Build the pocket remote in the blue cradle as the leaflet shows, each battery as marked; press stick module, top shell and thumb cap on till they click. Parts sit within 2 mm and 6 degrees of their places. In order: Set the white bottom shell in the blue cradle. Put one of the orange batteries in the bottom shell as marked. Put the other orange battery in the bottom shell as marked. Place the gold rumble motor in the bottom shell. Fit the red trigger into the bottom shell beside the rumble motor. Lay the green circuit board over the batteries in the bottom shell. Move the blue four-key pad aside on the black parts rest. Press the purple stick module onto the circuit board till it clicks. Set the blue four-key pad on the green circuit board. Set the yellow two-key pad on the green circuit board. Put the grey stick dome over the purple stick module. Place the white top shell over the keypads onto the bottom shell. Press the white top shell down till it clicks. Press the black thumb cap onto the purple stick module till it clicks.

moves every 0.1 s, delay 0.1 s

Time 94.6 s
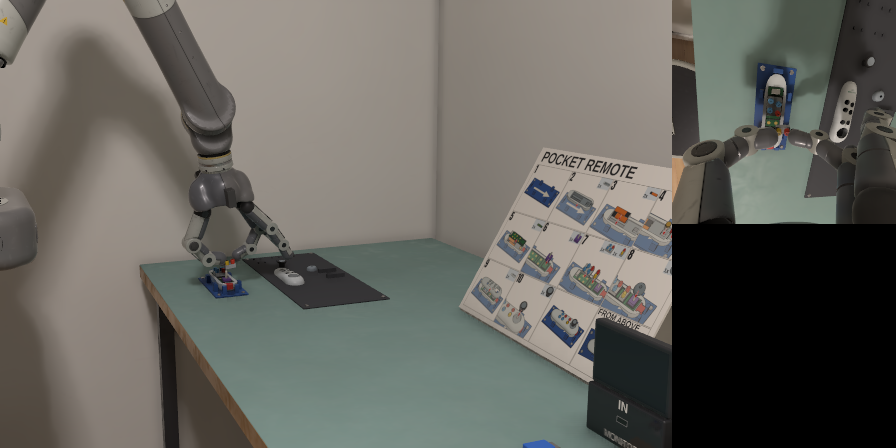C511 R453589622509598518591485539011t500481658i530610669m500515660r470601674e405438575

R495504499
hold
R500500500500500500500
hold
hold
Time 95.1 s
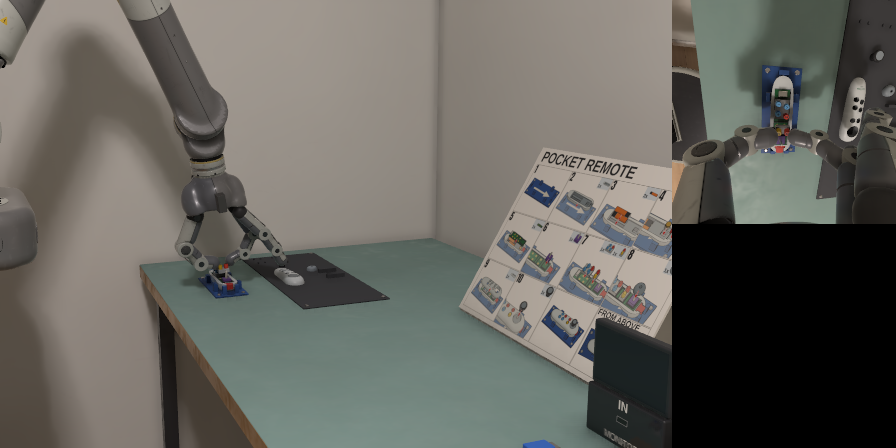C511 R452589622509598518592485537011t500481658i530610669m500515660r470601674e405438576

hold
hold
R500504500
R499507500500501500500
R500506500
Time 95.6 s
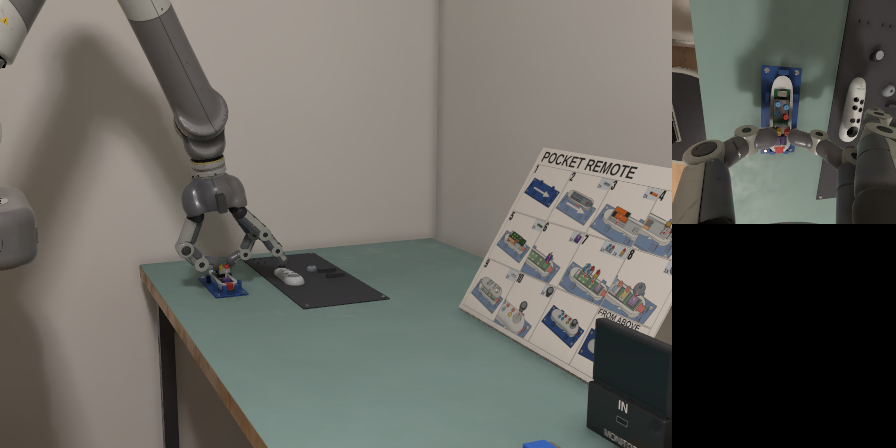C511 R452590622509598518592485537011t500481658i530610669m500515660r470601674e406439577

R500503499
hold
R499501498
R499500498
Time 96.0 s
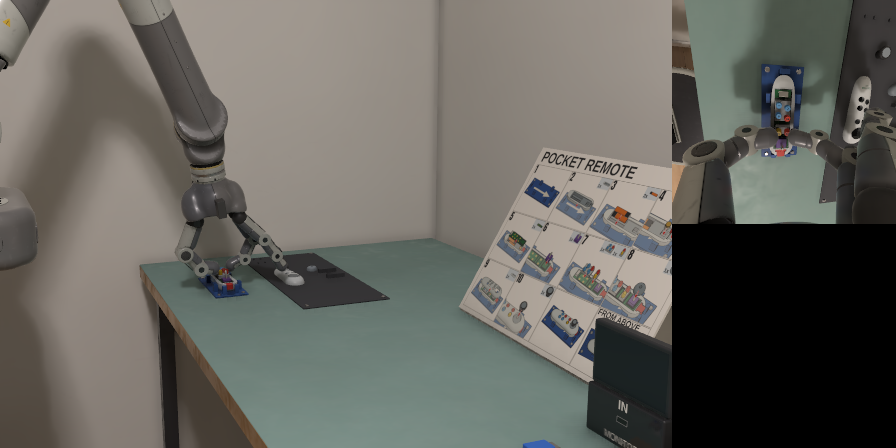C511 R452592622509598518592485536011t500481658i530610669m500515660r470601674e407439577

R499500498
hold
hold
hold
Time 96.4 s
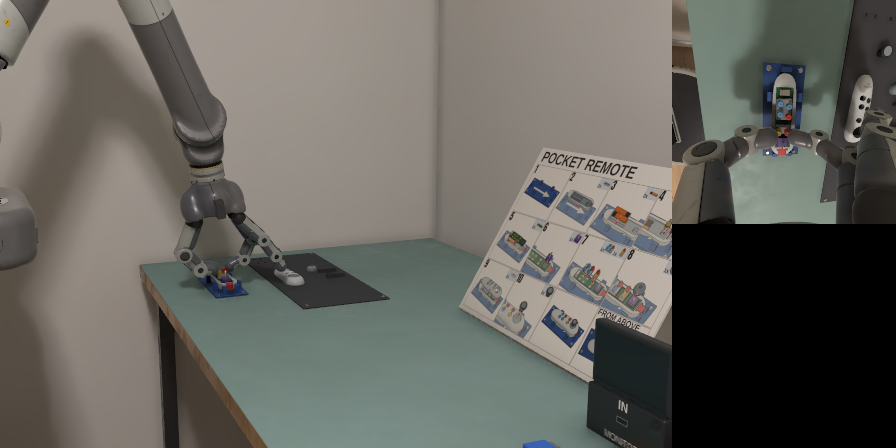C511 R452592622509598518592485536011t500481658i530610669m500515660r470601674e407439576

hold
Rt500502499i500501499m500496499r500499500
Rt500501500i500501500m500499500r500499500
Rt500499500m500501500r500501500
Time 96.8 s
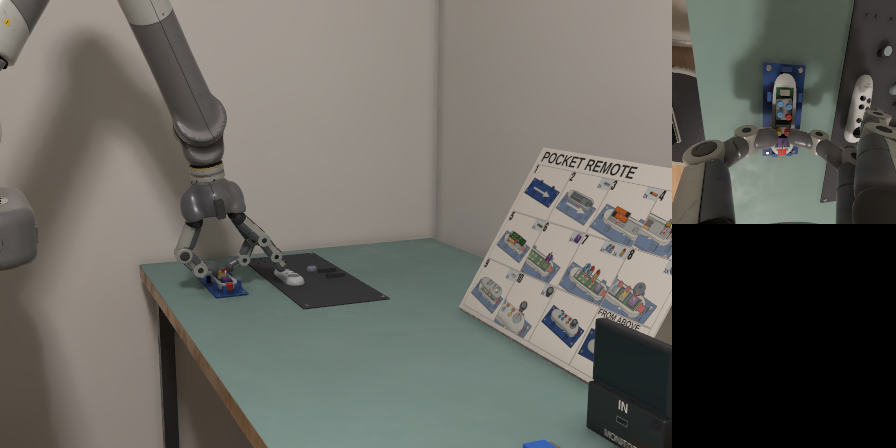C511 R452592622509598518592485536011t500481658i530609670m500515661r470600674e407439576

Rt500497500i500501499m500503500r500501500
Rt500496500m500504500
Rt500498500i500502499m500504500r500504498
Ri500509494r500513491
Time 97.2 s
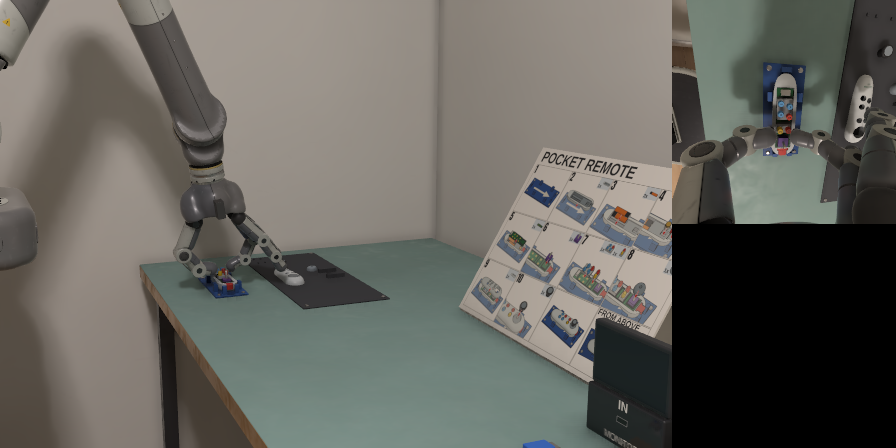C511 R452592622509598518592485536018t500478658i530610669m500519661r470602673e407439577

Ri500511491r500515490
Ri500510492r500514490
Ri500509492m500500499r500512491
Ri500508493r500508493
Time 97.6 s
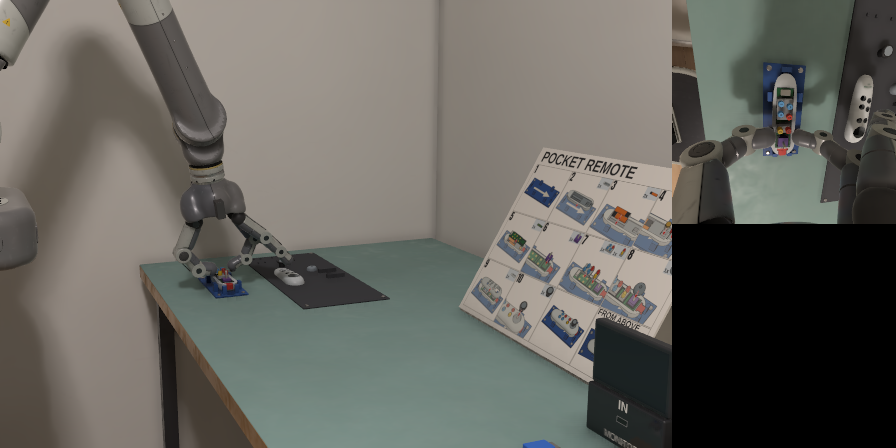C511 R452592622509598518592485536019t500478658i530620661m500520661r470619662e407439576

hold
Ri500505496r500503498
R500497500t500498500m500502500
R501488501500499500500i500502498
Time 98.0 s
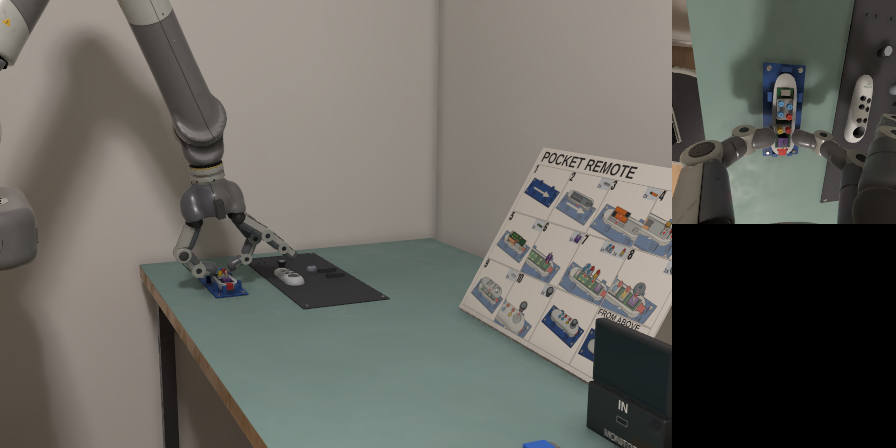C511 R452591622509598518592485536019t500478658i530624657m500520660r470625657e406439576

R507482506499495500500m500502500
R522487518498487500500
R535495529496480500500
R542500534495477500500e524523522
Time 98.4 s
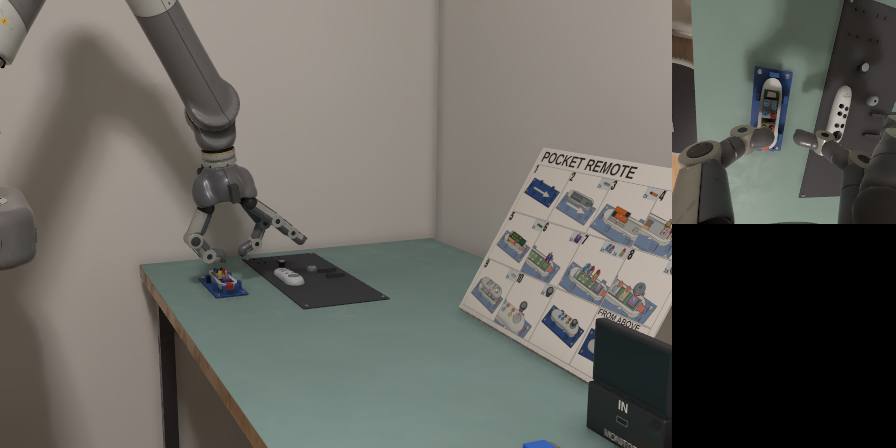C511 R460586629506599516584486553023t500476658i530625657m500522660r470625657e409441578

R542500535495476499500
R542501535496475499500
R541504534496476499500
R537506531497479498500
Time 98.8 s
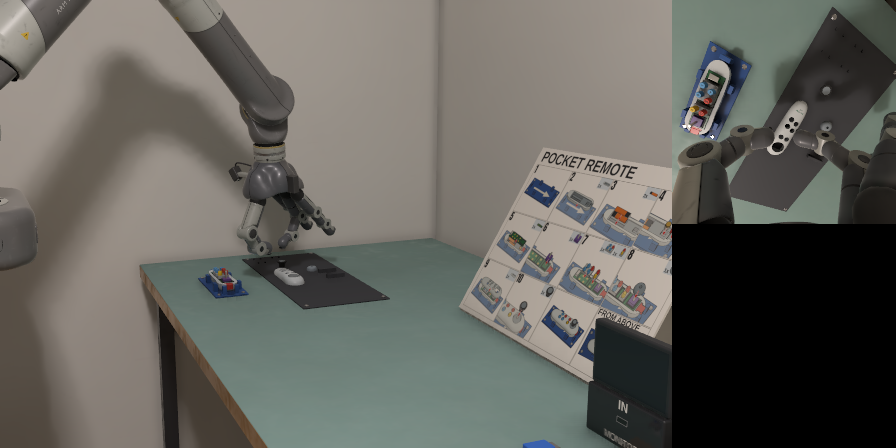C511 R481587646501600509554492583023t500476658i530625657m500522660r470625657e421454588

R531506527498482498500
R525508521499485498500
R519511515499489498500
R510512508
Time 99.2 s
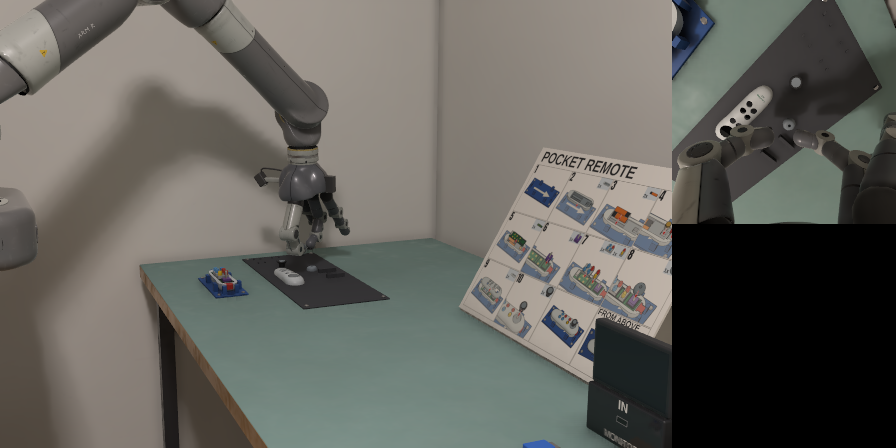C511 R490591654502600506537494593023t500476658i530625657m500522660r470625657e429466594

R503510504500498499500
R501505501501499499500
R500501500501500499500
R500500499
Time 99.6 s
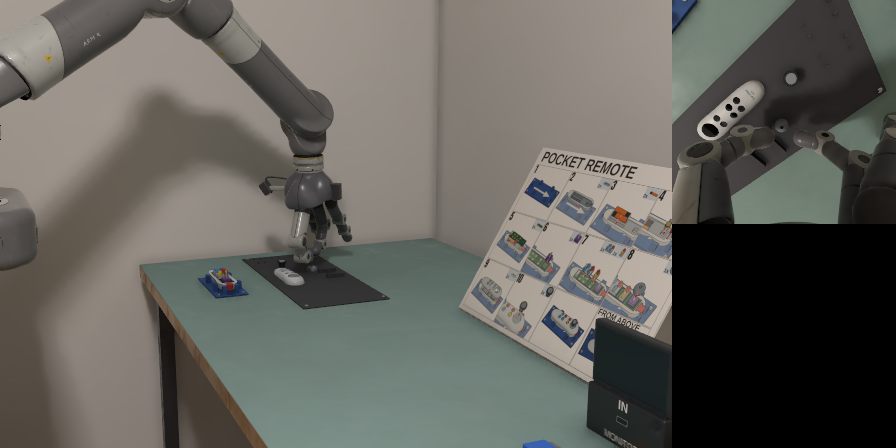C511 R491594655502600507535493593023t500476658i530625657m500522660r470625657e430468595

hold
hold
hold
R500504500
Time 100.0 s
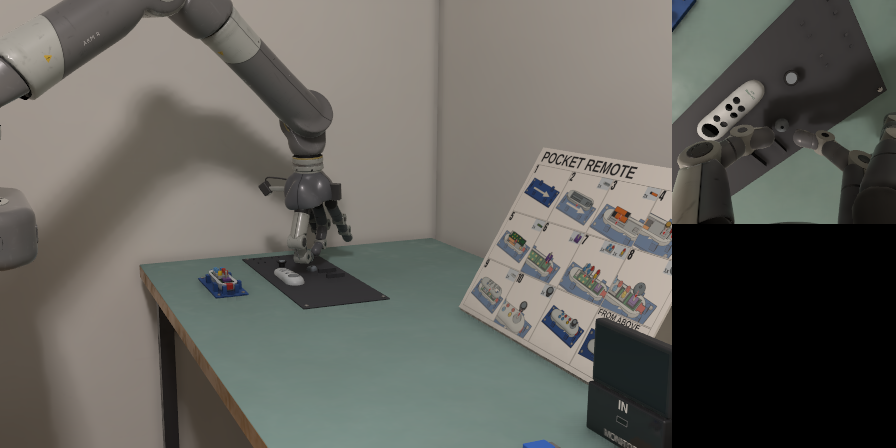C511 R491594655503600507535493593023t500476658i530625657m500522660r470625657e430468595

R500508500
R500510500
R500509500
R500507500
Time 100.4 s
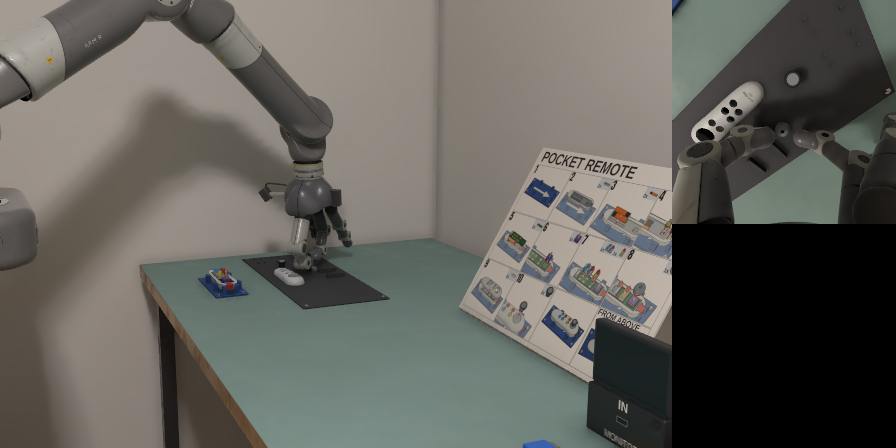C511 R491598655503600507535493593023t500476658i530625657m500522660r470625657e431470595

R500505500
hold
hold
Rt500505500m500496500
Rt500506500m500495500
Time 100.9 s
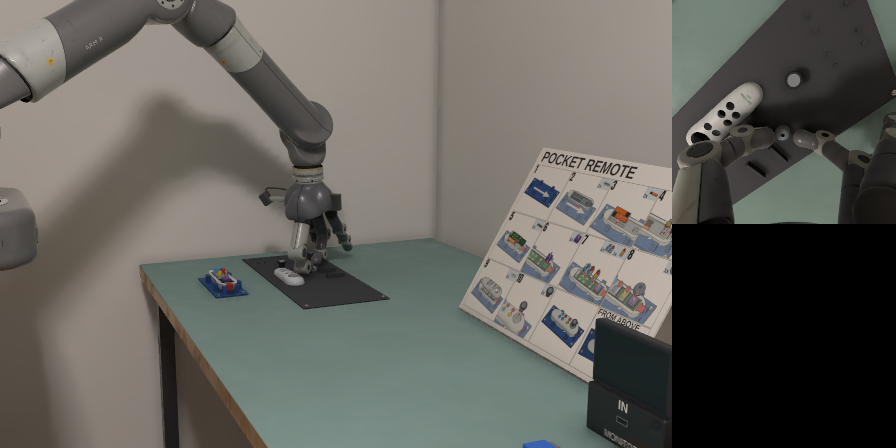C511 R491599655503600507535493593021t500477658i530625657m500521660r470625657e431471596

Rm500495500
Rt500504500m500495500
Rt500499500m500499500
Rt500499499i500497502m500497498r500498502
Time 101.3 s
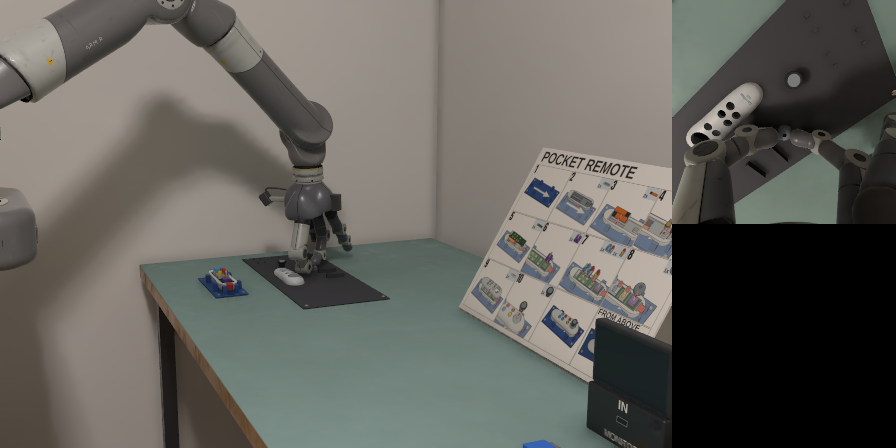C511 R491599655503600507535493593013t500481658i530625657m500518661r470625657e431471596

Ri500494505r500496504
Rt500501499i500493506r500495504
Ri500494505r500496503
Ri500494504m500498500r500497502
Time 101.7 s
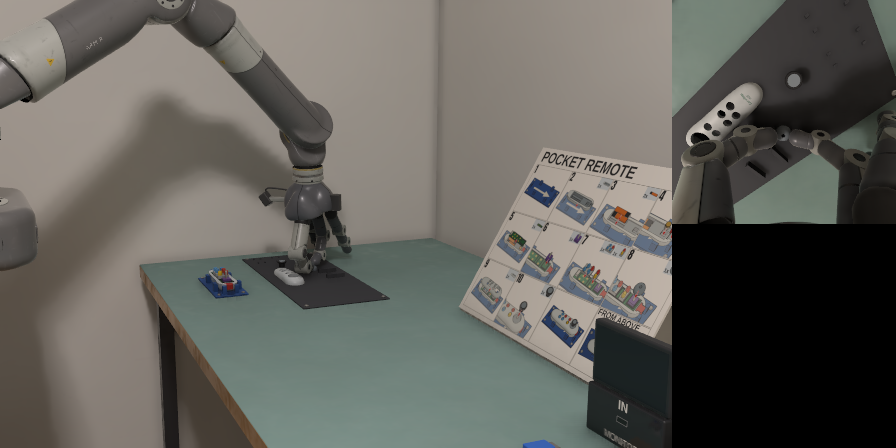C511 R491599655503600507535493593014t500480658i530618662m500517659r470619662e431471596

Ri500496503r500495504
R500498500i500497502r500495504
R500490500
R498481498500501500500
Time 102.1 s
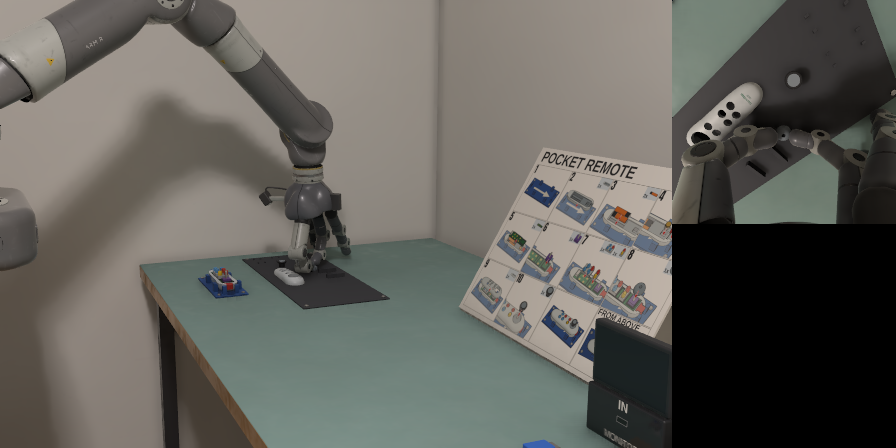C511 R491597655503600507535493593013t500480658i530614666m500517660r470615665e431470595

R487474487500503500500
R476473476499506500500
R467480468499508501500
R462489464499508501500
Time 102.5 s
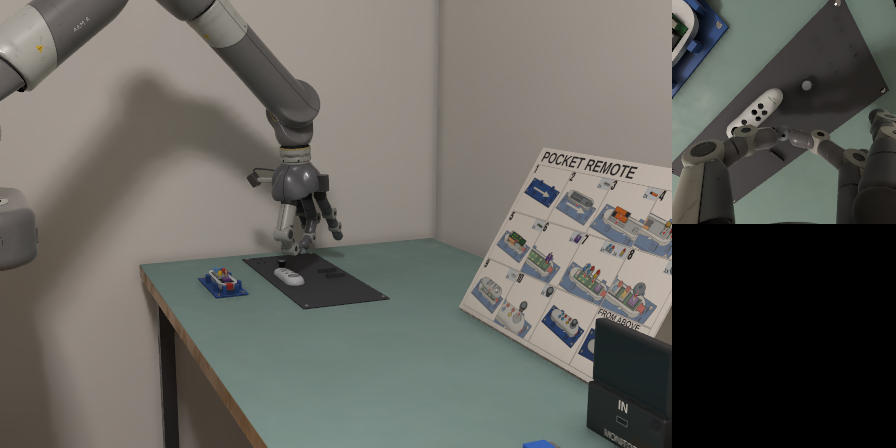C511 R482587645503600506543493590013t500480658i530613666m500517660r470614666e423456589

R461495462499509501500
R460496461499509501500
R462499463499509502500
R466501466498508502500
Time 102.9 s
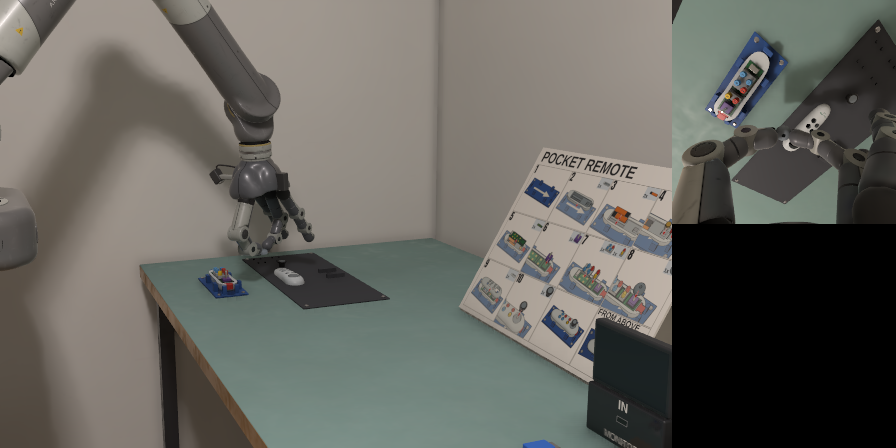C511 R463585627503600505556494582013t500480658i530613666m500517660r470614666e412444580

R471503472498507501500
R477504478499506501500
R485505485
R493507492499502501500
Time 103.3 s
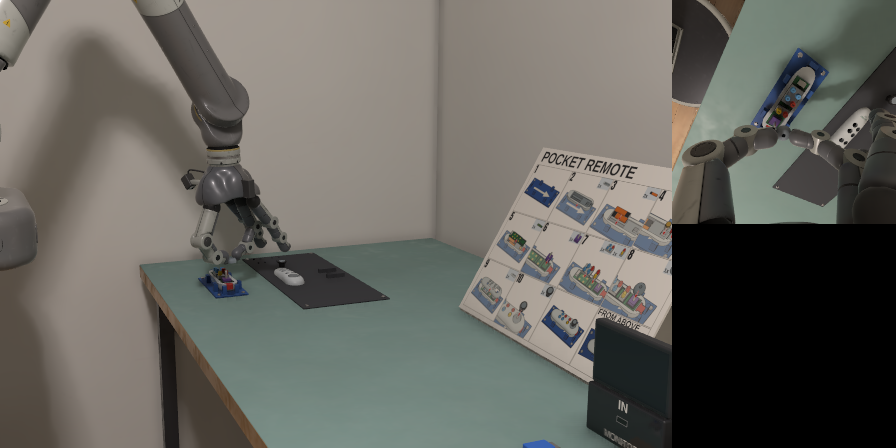C511 R454587618503600504562495579013t500480658i530613666m500517660r470614666e407439576

R497505497
hold
hold
hold
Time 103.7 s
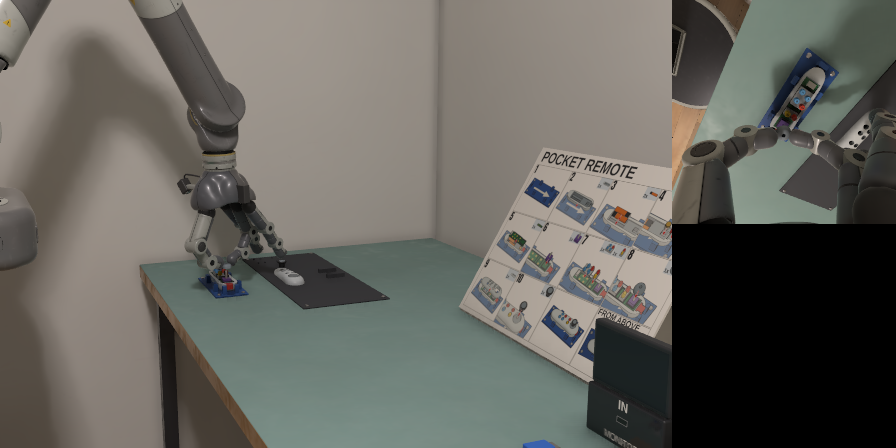C511 R453588618502600504563496578013t500480658i530613666m500517660r470614666e407440577

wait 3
R500503500
R500506500
R500508500
R500508500
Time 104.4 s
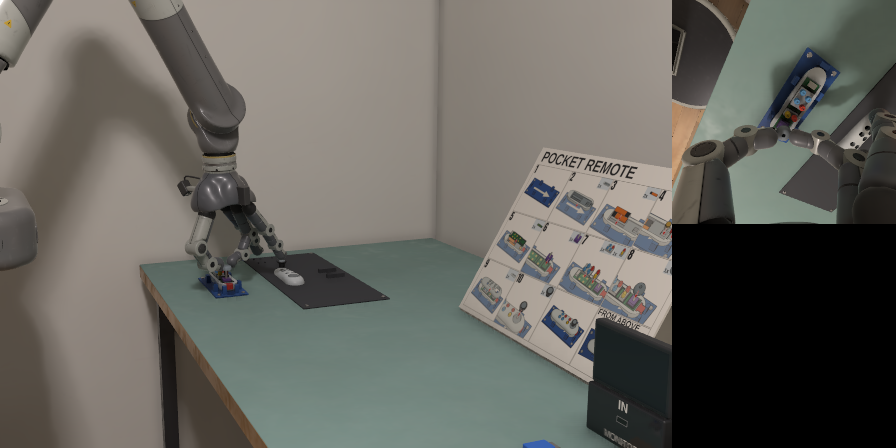C511 R454590618502600504562496578013t500480658i530613666m500517660r470614666e408441578

R500507500
R500506500
hold
hold
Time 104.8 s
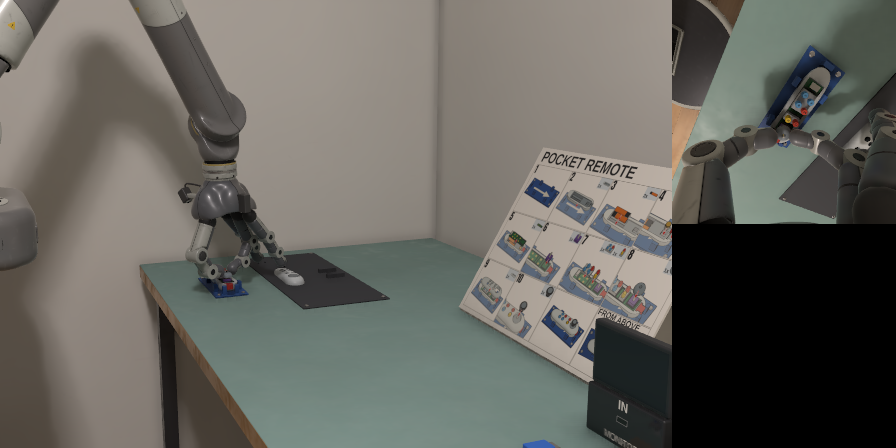C511 R454593618502600504562496578013t500480658i530613666m500517660r470614666e410442579

hold
Rt500501500
Rt500501500m500499500
Rt500498500m500502500
Rt500497500m500503500
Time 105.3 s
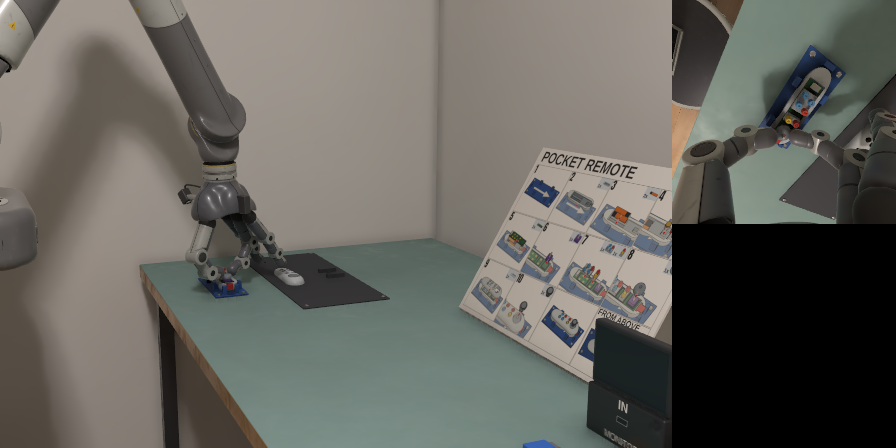C511 R453593618502600504563496578013t500480658i530613666m500517660r470614666e410442579

Rt500496500i500501500m500505500r500501500
Rt500498500i500506496r500505496
Ri500508494m500502500r500508494
Ri500508494r500508493
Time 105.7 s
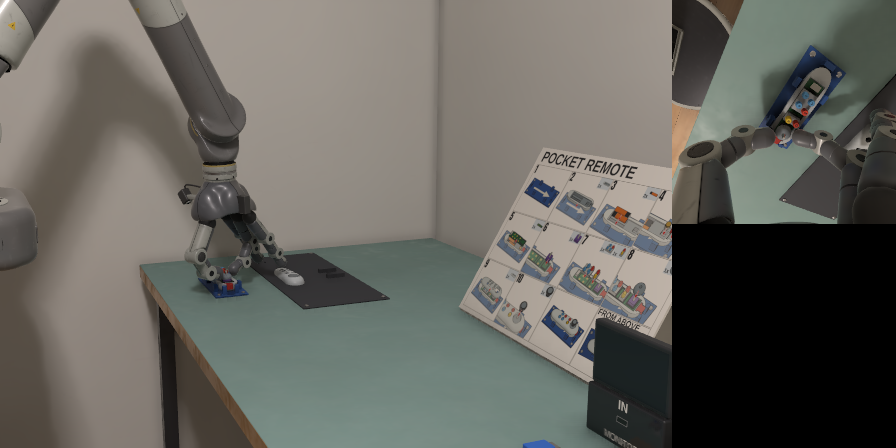C511 R453593618502600504563496578021t500477658i530618663m500521660r470618663e410442579

Ri500506495r500506495
hold
Ri500502498r500502498
hold
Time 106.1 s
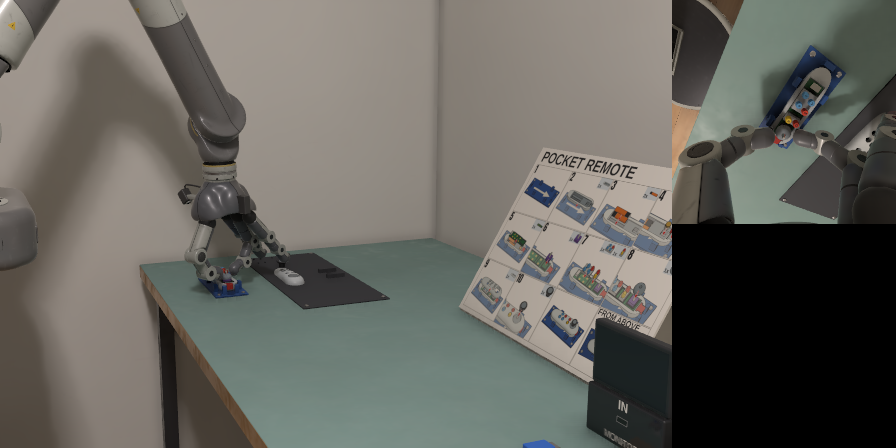C511 R453593618502600504563496578021t500477658i530623658m500521660r470624658e410442579

hold
R500489500t500493500i500502498m500507500
R503480503500501500500
R515481514501508499500i500503497
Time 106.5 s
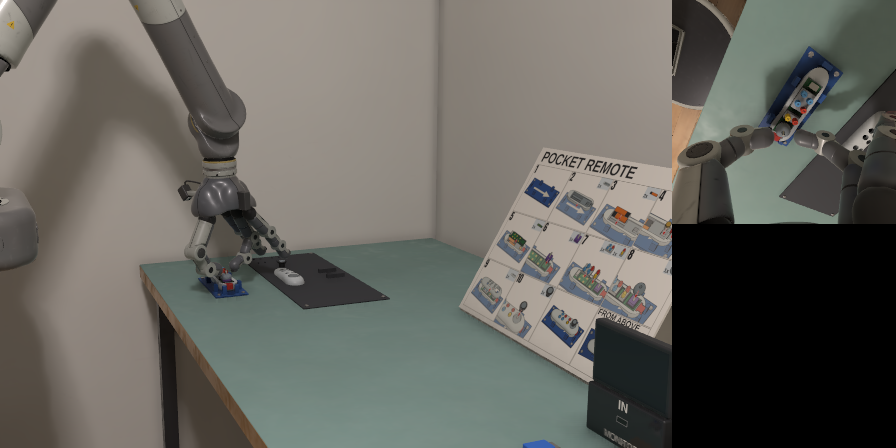C511 R454589618502600504563496577030t500473658i530623659m500526660r470624657e408440577

R528489526501516499500
R535497533501520499500e505515526
R536501534501521498500e507520530
R533504532501519497500
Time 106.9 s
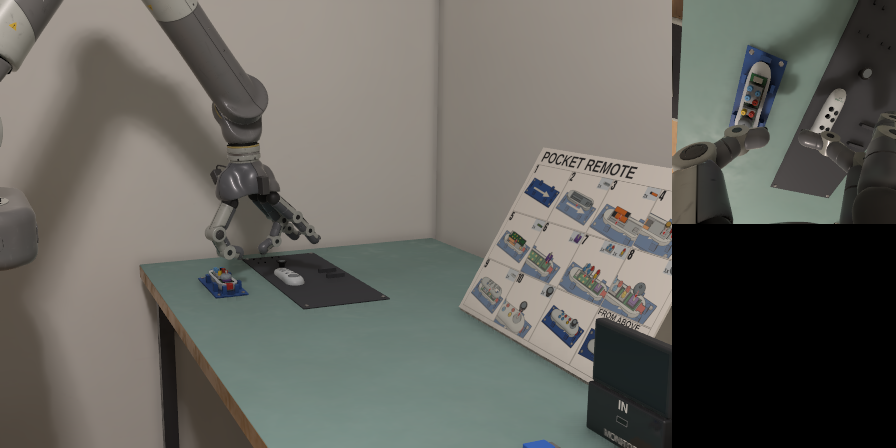C511 R468586631505600504582493557035t500470658i530622659m500528661r470624657e410446587

R530507528501516497500
R523511522501513498500
R516514515501509498500
R508514508501505499500
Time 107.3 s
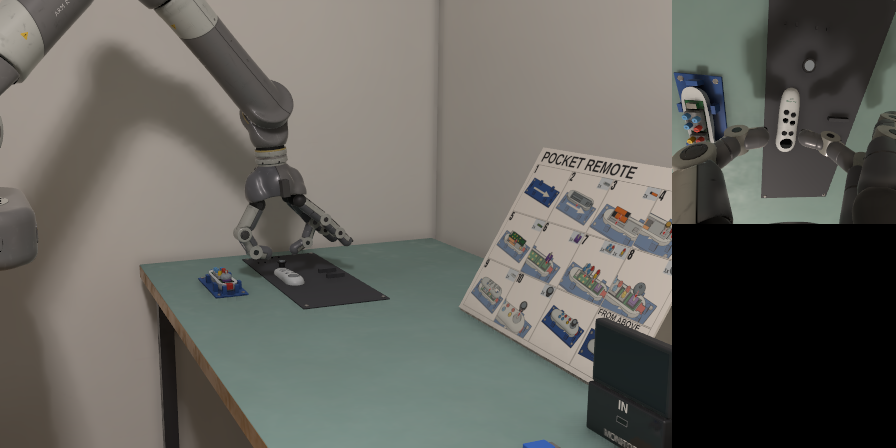C511 R478591641508600503592491539035t500470658i530622659m500528661r470625657e413455596

R503511503
R501506500
hold
R500500500
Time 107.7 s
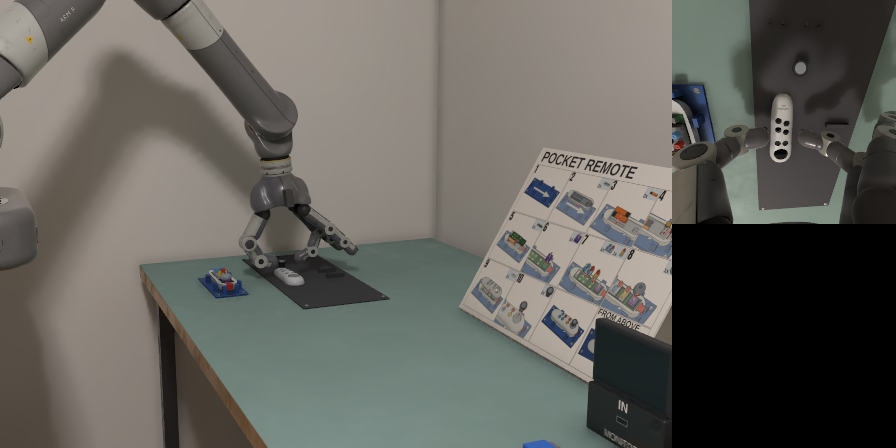C511 R479594642509600503592491537035t500470658i530622659m500528661r470625657e415457598

hold
hold
R500504499
R500508499
R500510500
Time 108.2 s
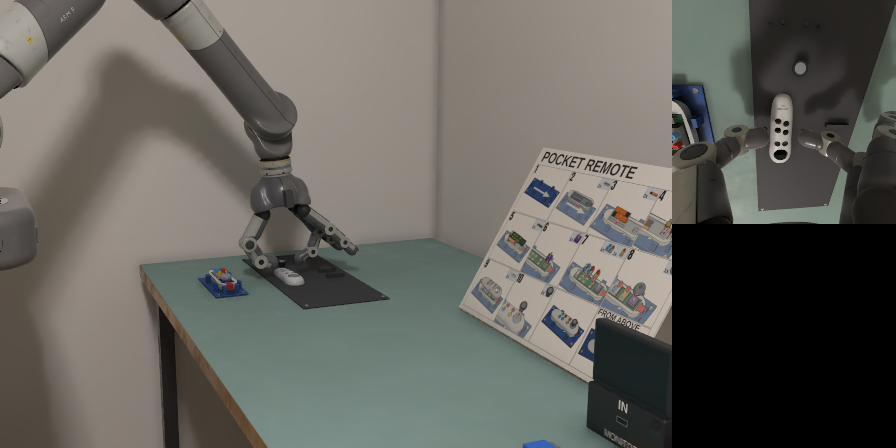C511 R479595642509600504592490537035t500470658i530622659m500528661r470625657e415458598

R500509500
R500506500
R500504500
hold
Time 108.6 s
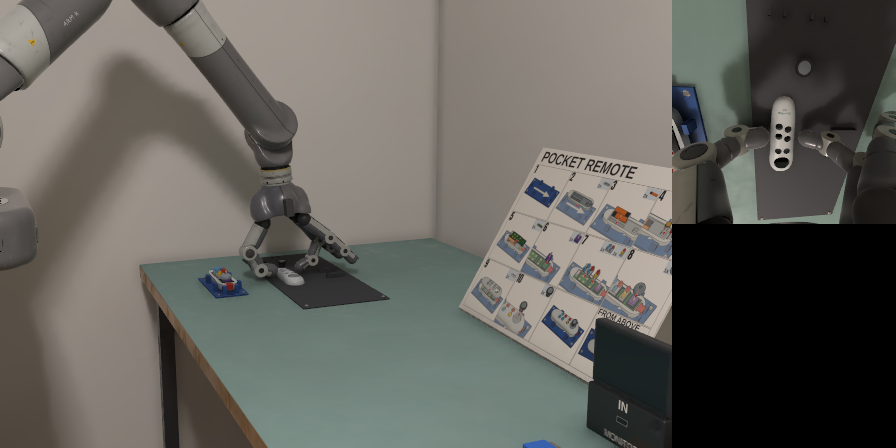C511 R479598642509600503592491537035t500470658i530622659m500528661r470625657e416460599

hold
hold
Rt500506500i500502498m500495499
hold
Rm500495500
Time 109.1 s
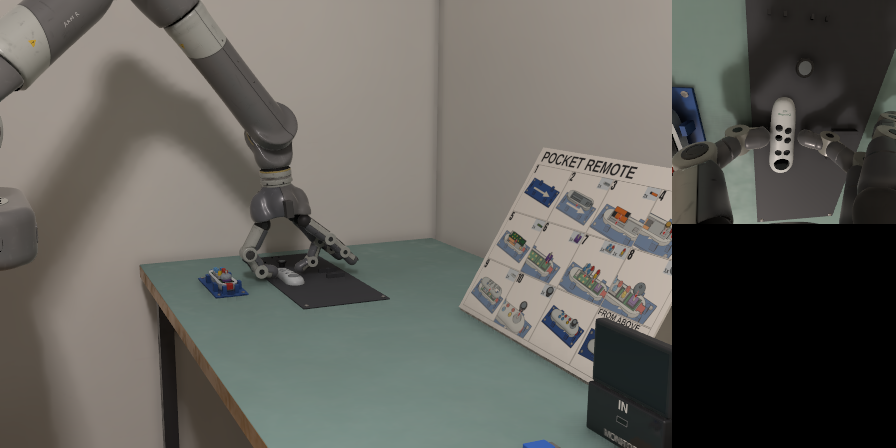C511 R479599642509600504592491537028t500473657i530621660m500525660r470625657e417460599

Rt500503500i500503497m500495500
Rm500495500
Rt500498500m500498499r500499501
Rt500499499i500501499r500495504
Rt500501499i500499500m500496498r500493506
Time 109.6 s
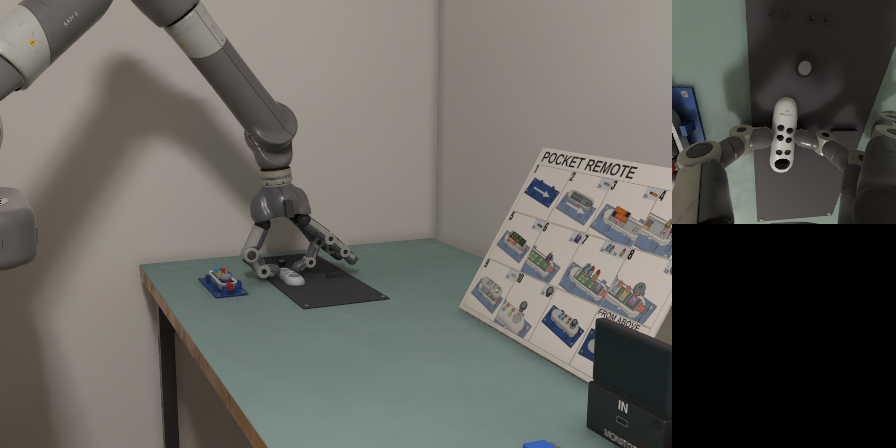C511 R479599642509600503592491537025t500474658i530620661m500522660r470622659e416460599

Ri500499501m500497499r500493506
Rr500494505
Ri500502499r500495504
R500498500t500503499m500496499
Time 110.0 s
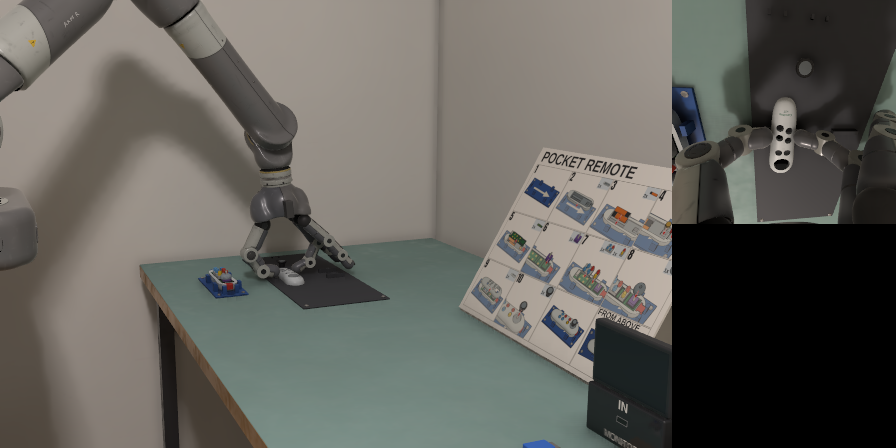C511 R479599642509600504592491537025t500474658i530618663m500522660r470616665e417460599

R500489500i500497502m500495498r500495503
R496478498i500494504r500494504
R481472491t500504499i500492506r500493504
R464473484i500492505r500492505
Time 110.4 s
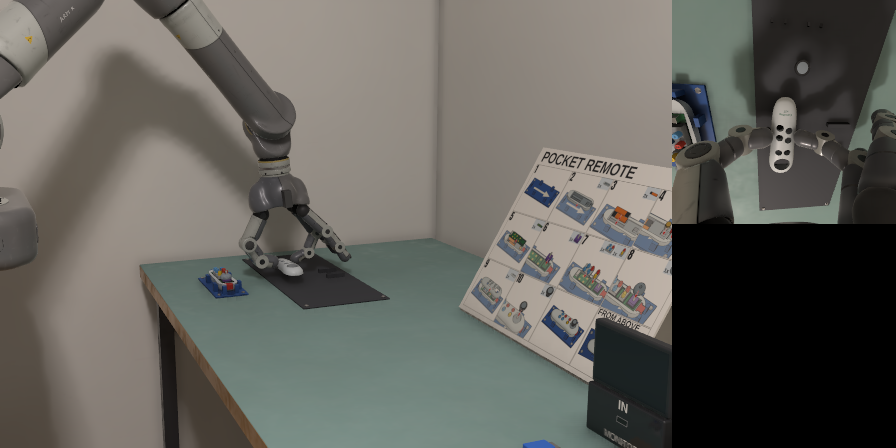C511 R476591640509600504592490537024t500474658i530613666m500522660r470609669e412453595

R454481479500499500500i500492505r500493504
R452492478r500494503
R458500480i500494503r500496502
R466503484
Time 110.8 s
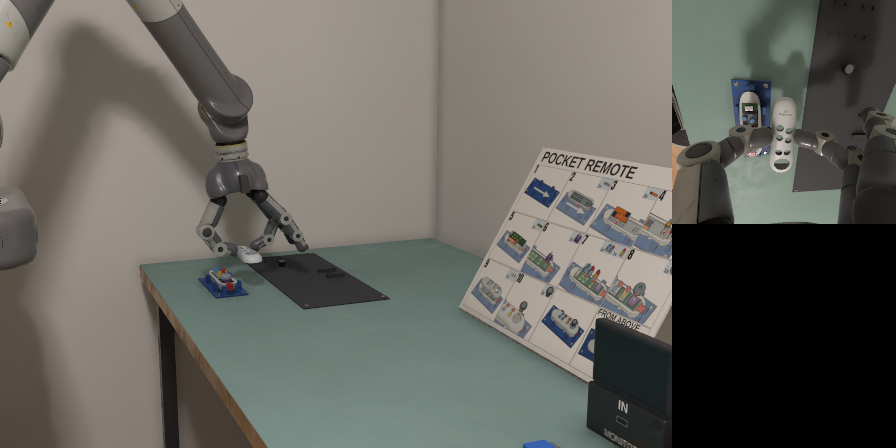C511 R454586631510599504592489538024t500474658i530604672m500522660r470601673e400442587

R477506489i500495502
R488508494
R495506498
hold
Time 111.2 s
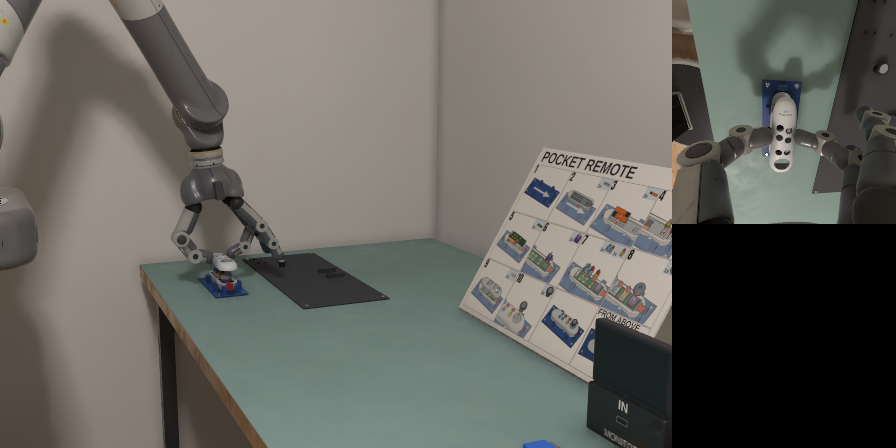C511 R449588628509600504592490538024t500474658i530600673m500522660r470601673e398441587

R500500500500499501500
hold
hold
hold
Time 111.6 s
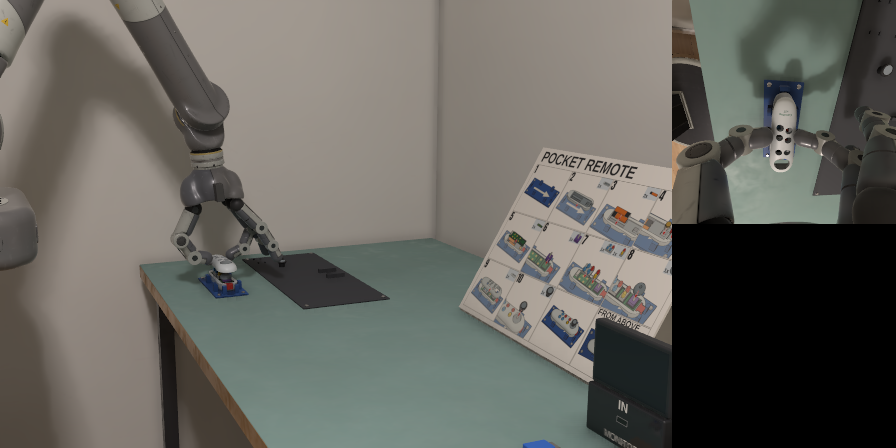C511 R449589628508600504592491539024t500474658i530600673m500522660r470601673e398441587

hold
R500504500499501500500
R500508500
R500510500
R501510499
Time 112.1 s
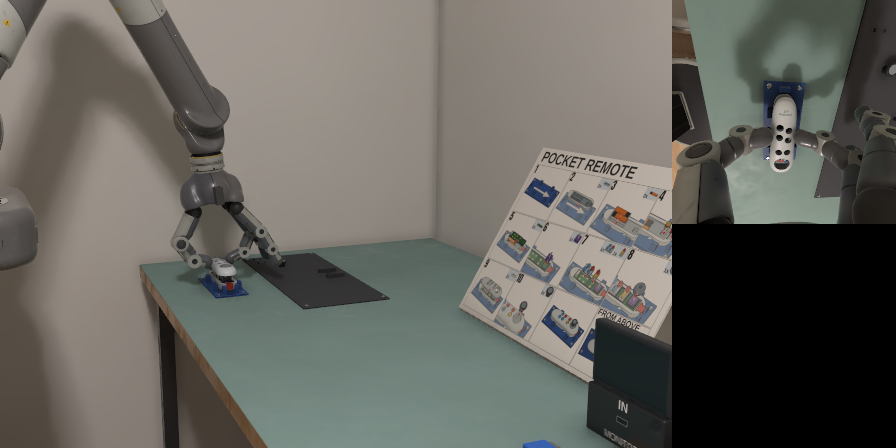C511 R449591628508600503592491538024t500475658i530600673m500522660r470601673e399443589

R500508500
R500505500
hold
hold
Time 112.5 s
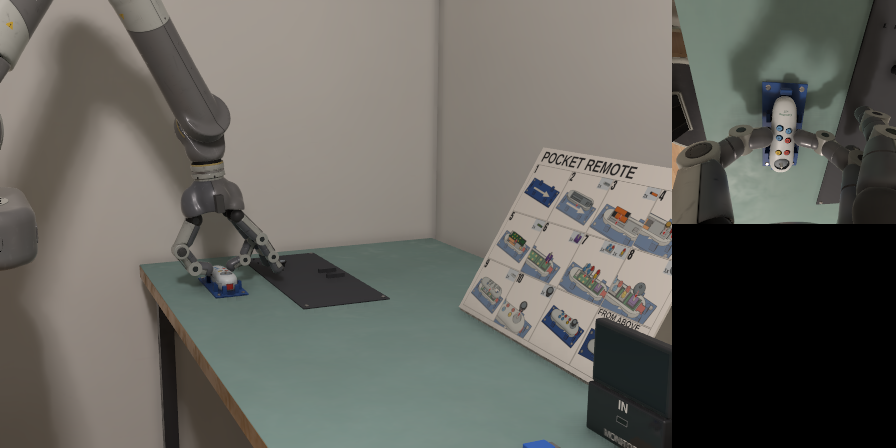C511 R450594628508600503592491538024t500475658i530600673m500522660r470601673e400444590

R500501500
hold
Rt500503499m500496499
R500500500t500501500m500499500
Rt500499500m500501500
Rt500497500m500502500
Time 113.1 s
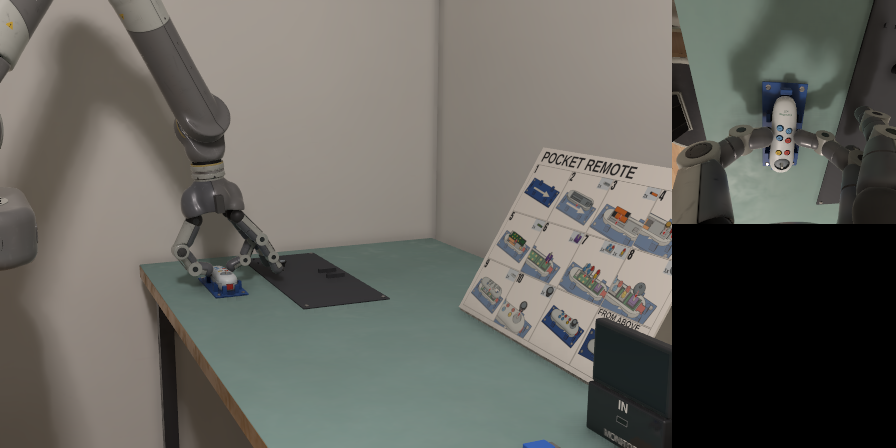C511 R450594628508600503592491538024t500475658i530600673m500522661r470601673e400444590

Rm500503500
Rt500498500i500509495r500509495
Ri500514492r500515491
Ri500515491r500516489
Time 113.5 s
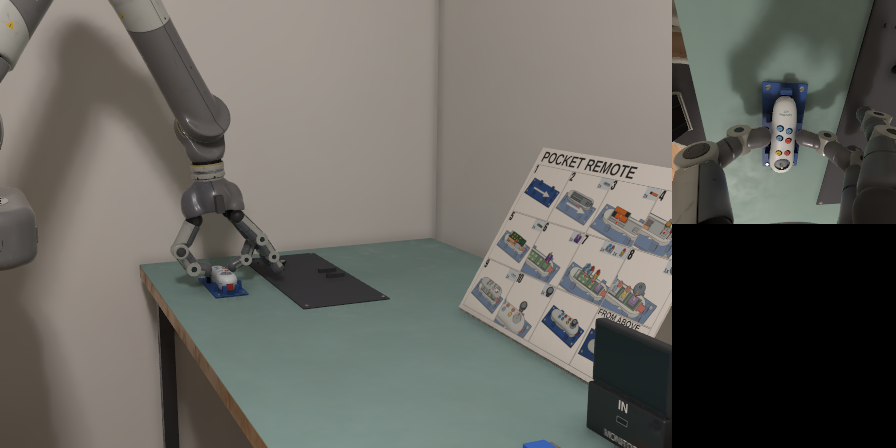C511 R450594628508600503592491538030t500472658i530607670m500525661r470608669e400444590

Ri500513491r500514489
R500497500t500501500i500511492r500510492
R500494500i500509493
R500492500r500504497
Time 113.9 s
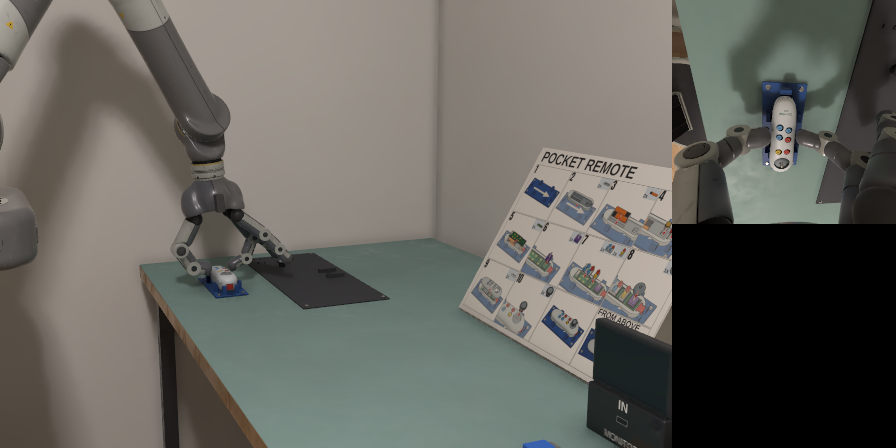C511 R450593628508600503592491538029t500473658i530623659m500525661r470623658e400443589

R500491500
R500494500
hold
hold
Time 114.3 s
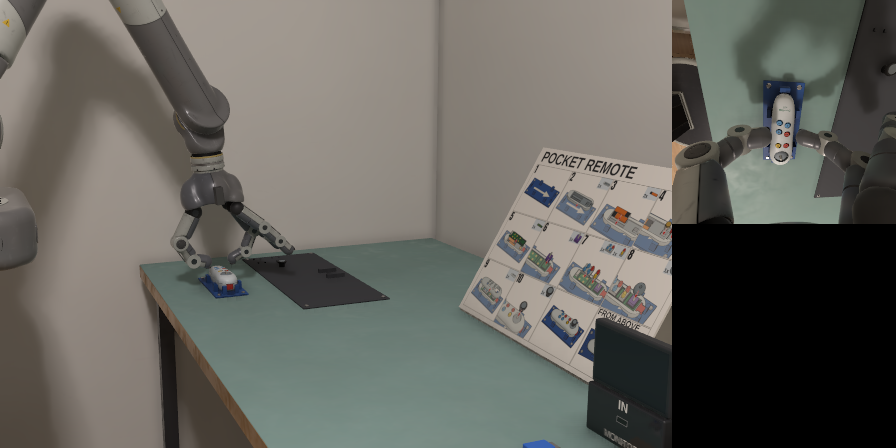C511 R449590628508600503592491538029t500473658i530624657m500525661r470624657e399442588

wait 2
R501497497499500502500t500505500m500494500
R503495495499500504500
R504496494499501505500
R504500493499501505500t500503500m500494500
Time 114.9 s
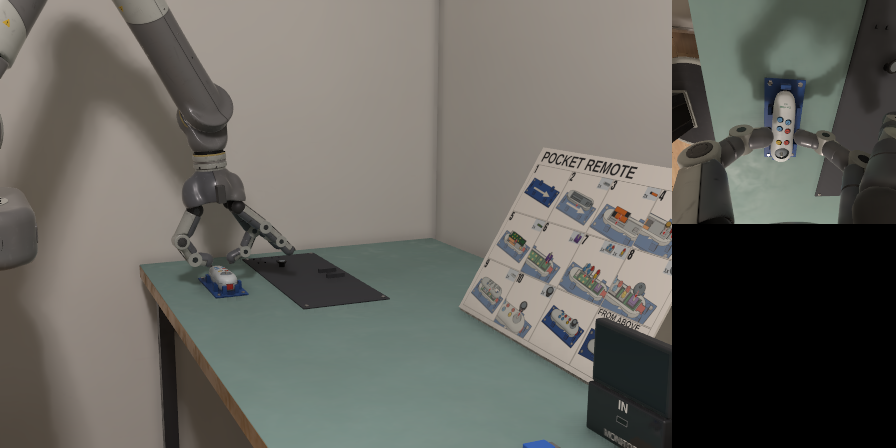C511 R450589626504600502593496538020t500477658i530624657m500520661r470624657e401442587

R503504495499501504500t500503500m500494500
R502505497t500503500m500494500
R501504499t500504499m500494499
R500504500t500504499m500494499
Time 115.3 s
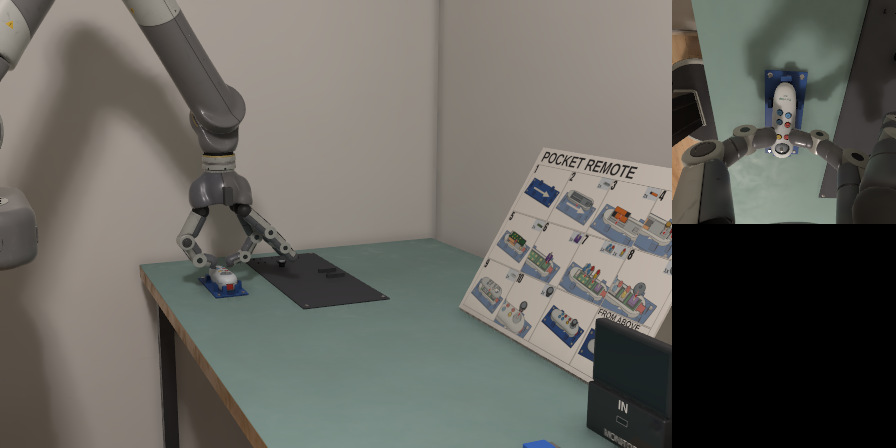C511 R451591625500600501593500537011t500479658i530624657m500514661r470624657e404443587

R500505500t500504500m500494500
R500506500t500504500m500495500
R500506500t500504500
R500508500
